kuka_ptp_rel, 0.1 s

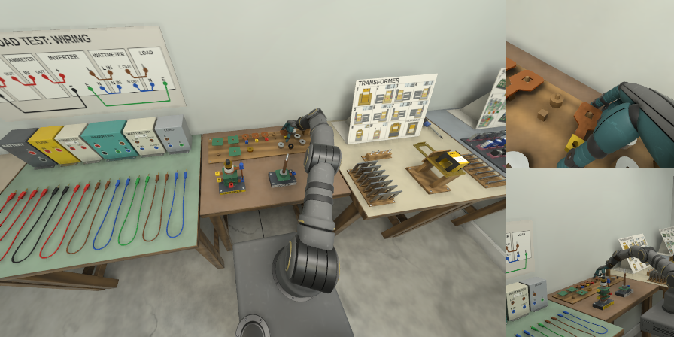R joints 24 65 -1 45 44 50 -38, 673 -144 13, 1 39 -92, 100 -2 0, 56, tips 13 -9 104, 13 84 105, 5 36 62. Torso joints 476. Base. Head -10 52. Camera 14 145 614, 61 -11 -79, -17 -99 0

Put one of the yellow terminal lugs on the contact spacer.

PTP_REL {A1 0.06, A2 0.13, A3 0.07, A4 -0.29, A5 0.03, A6 0.25, A7 0.00}
